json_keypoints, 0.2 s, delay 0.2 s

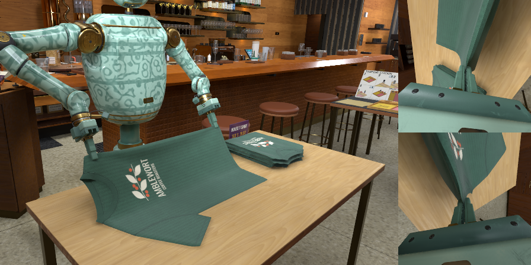R 307 -405 177, 51 -7 -86, 85 -11 51, 4. L 381 202 179, 50 -6 -86, -86 10 -50, 3. Base. Camera 1234 -978 597, -60 74 -30, 77 63 3
{"right": {"points": [246.1, -396.7, 280.0, 296.9, -403.4, 170.9, 317.3, -405.9, 183.1]}, "left": {"points": [321.2, 209.6, 282.4, 370.9, 203.3, 172.8, 390.9, 200.9, 184.5]}, "base": [0.0, 0.0, 0.000]}

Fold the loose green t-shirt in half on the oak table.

{"right": {"points": [214.0, -392.5, 247.0, 273.1, -400.9, 142.4, 289.5, -402.8, 153.7]}, "left": {"points": [288.7, 213.2, 249.3, 346.8, 206.1, 144.1, 363.3, 204.2, 155.3]}}
